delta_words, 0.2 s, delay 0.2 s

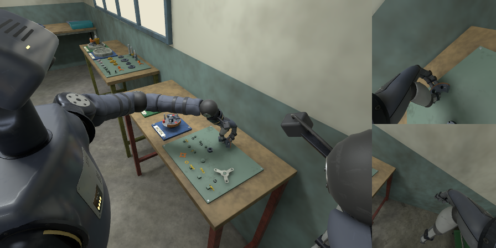R 240 316 142, 0 100 0, 95 0 30, 96, tips 15 -12 123, 21 106 124, 4 106 125, -13 107 122, -28 104 102. L 189 631 727, 0 100 0, -89 0 -45, 17, tips 15 -31 124, 24 -63 125, 6 -62 125, -10 -41 57, -22 -41 51. Base. Camera 672, 0 60 80, 100 0 0

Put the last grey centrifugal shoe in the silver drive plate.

R right 0 L left 4 up 19 away 2 ccw 5 close 15t502482493i499507498m499508496r500498499l500500500 B500500500
